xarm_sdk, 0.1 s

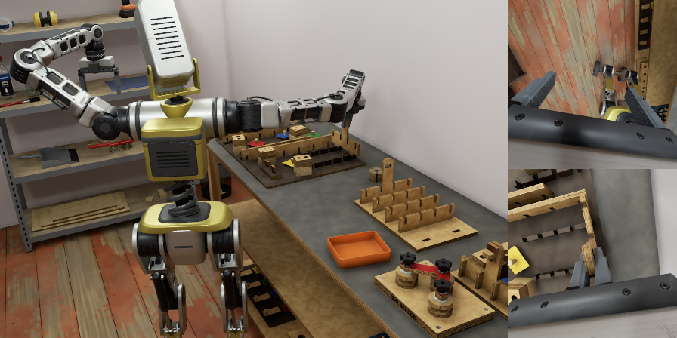R 488 -584 993, 27 12 -96, 40 -91 0, 9. L 319 316 1221, 0 0 -100, 0 -100 0, 110. Base. Camera -1530 -288 1713, 91 4 -41, 2 -100 -6
right.set_servo_cartesian([487.9, -584.0, 992.6, 179.9, -17.2, 23.9])
right.set_gripper_position(67)
left.set_servo_cartesian([318.7, 315.8, 1220.7, -180.0, 0.0, 0.1])
left.set_gripper_position(850)
base.move(0.0, 0.0, 0.0)

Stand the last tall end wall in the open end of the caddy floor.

right.set_servo_cartesian([482.9, -585.2, 1044.6, 179.9, -17.2, 23.4])
right.set_gripper_position(0)
left.set_servo_cartesian([318.5, 316.0, 1220.8, -180.0, 0.0, 0.1])
